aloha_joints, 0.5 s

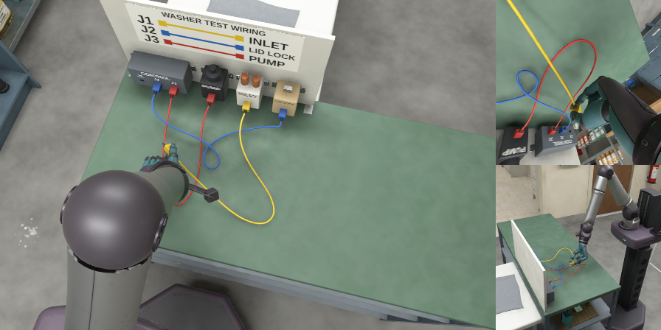R joints 14 38 15 121 103 17 82, 534 71 93, 89 21 -42, -46 40 -79, 3, tips 15 34 124, 16 58 125, 7 45 63, -10 43 56, -22 41 51. Torso joints 807. Base. Camera 217 -203 987, 34 8 -94, 23 -97 0
[0.242, 0.667, 0.266, 2.112, 1.804, 0.290, 1.433, 0.03, 0.015, 0.034, 0.124, 0.016, 0.058, 0.125, 0.007, 0.045, 0.063, -0.010, 0.043, 0.056, -0.022, 0.041, 0.051, 0.807, 0.000, 0.000, 0.000]

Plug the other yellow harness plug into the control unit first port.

[-0.522, 0.734, -0.272, 2.051, 2.820, 0.310, 1.033, 0.00, 0.017, 0.050, 0.119, 0.018, 0.044, 0.120, 0.007, 0.045, 0.063, -0.010, 0.043, 0.056, -0.021, 0.041, 0.051, 0.806, 0.000, 0.000, 0.000]
